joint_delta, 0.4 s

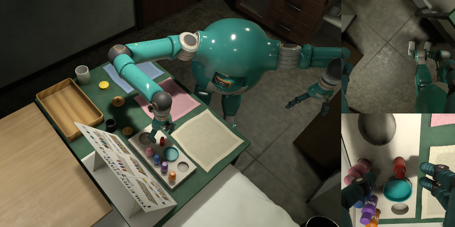R joints 106 87 -66 111 -79 91 90, 487 -289 104, 1 1 -100, -76 65 0, 61, tips 0 -40 145, 12 38 147, -12 38 147. L joints 142 108 -80 133 -57 102 -32, 331 302 223, 0 0 -100, 0 -100 0, 126, tips 0 75 145, 12 -74 147, -12 -74 147. Torso joints 355. Base. Camera 1049 -225 1057, -58 -3 -81, -13 99 5

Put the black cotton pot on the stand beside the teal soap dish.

R483595520515533512427501t500499500i500501500m500500500 L500500500500500500499500 B500500500
